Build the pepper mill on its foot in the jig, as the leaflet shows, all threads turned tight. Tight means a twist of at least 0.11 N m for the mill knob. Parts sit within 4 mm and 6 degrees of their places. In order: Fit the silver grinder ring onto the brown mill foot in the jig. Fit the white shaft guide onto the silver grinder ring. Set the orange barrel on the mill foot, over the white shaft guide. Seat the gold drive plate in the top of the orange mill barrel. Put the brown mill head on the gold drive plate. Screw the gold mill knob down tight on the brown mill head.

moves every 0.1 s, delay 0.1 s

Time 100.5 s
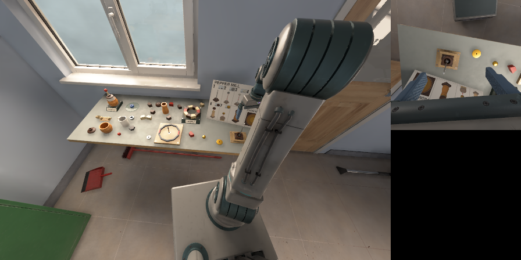C551 R571624373500600500401500483110e541521302 E490552

hold
B501500502
B502500508
B504500517
B507500526
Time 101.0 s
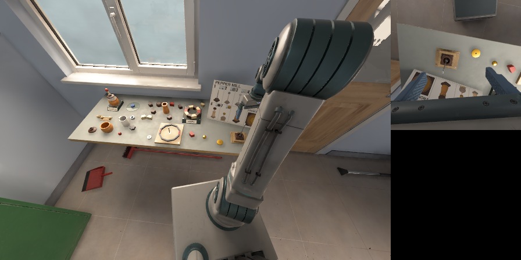C551 R571624373500600500401500483110e541521302 E490552

R499500500 B509500533
B511500540
B513501548
B515501554
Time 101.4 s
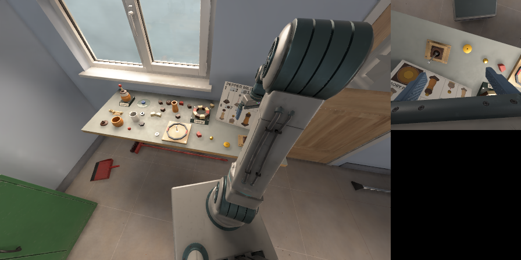C551 R571624373500600500401500483110e542521301 E490552

R499500501 B516501560
B518501564
B519501570
B520502574
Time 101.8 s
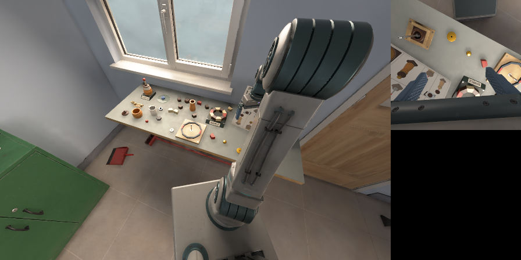C551 R571624373500600500401500483110e542521301 E490552

B521502578
R499500500 B522502580
B523502581
B523502583
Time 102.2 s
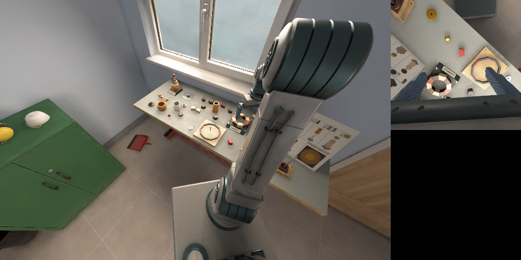C551 R571624373500600500401500483110e542521301 E490552

B523502584
B523502583
B522502582
B522502579
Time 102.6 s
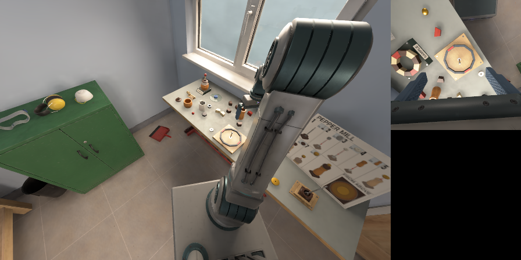C551 R571624373500600500401500483110e542521301 E490552

B521502577
B520502573
B519502569
B518502563
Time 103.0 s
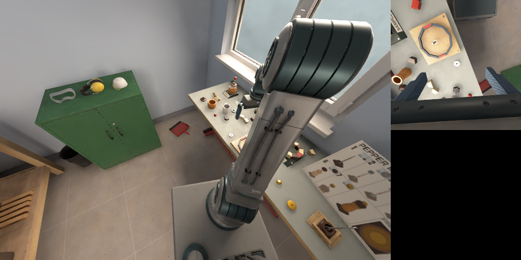C551 R571624373500600500401500483110e542521301 E490552

B516502557
B514501552
R501500499 B513501546
B511501539
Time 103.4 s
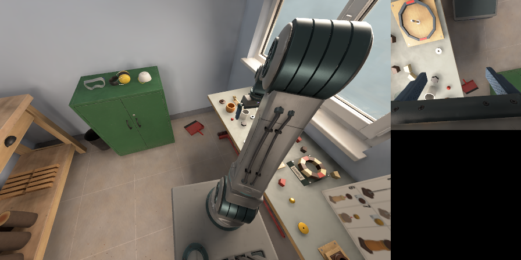C551 R571624373500600500401500483110e541521302 E490552

B509501532
B506501524
R501499499 B504501517
B502501509
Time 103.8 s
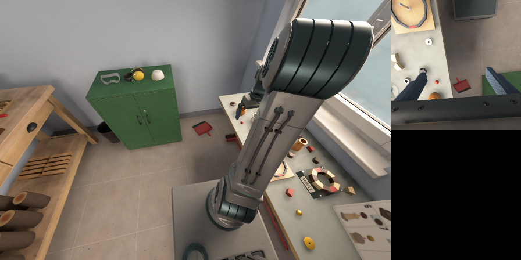C551 R571624373500600500401500483110e541521302 E491552

B504501499
B513501485
B526500467
R501501503 B539499448
